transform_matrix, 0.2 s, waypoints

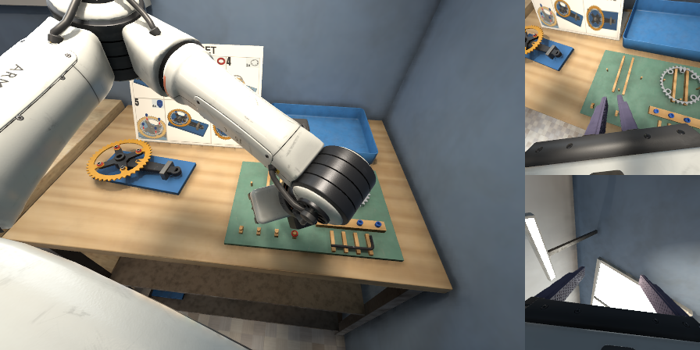R 384 -14 1883, 63 71 32, 44 2 -90, 128. L 404 112 970, 40 35 -84, 66 -76 0, 23. Base. Head 22 48. Camera 143 30 1359, 62 26 -74, 38 -92 0
right matrix: 0.642 0.439 0.629 0.384 -0.706 0.019 0.707 -0.014 0.299 -0.898 0.322 1.883; gripper: 0.128
left matrix: 0.638 0.655 0.405 0.404 0.551 -0.755 0.354 0.112 0.538 -0.003 -0.843 0.970; gripper: 0.023
base: 0.000 0.000 0.000
head: 0.392 0.836

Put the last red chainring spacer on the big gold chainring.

right matrix: 0.641 0.439 0.629 0.385 -0.707 0.019 0.707 -0.015 0.299 -0.898 0.323 1.883
left matrix: 0.674 0.605 0.424 0.405 0.514 -0.797 0.318 0.071 0.530 0.004 -0.848 0.959
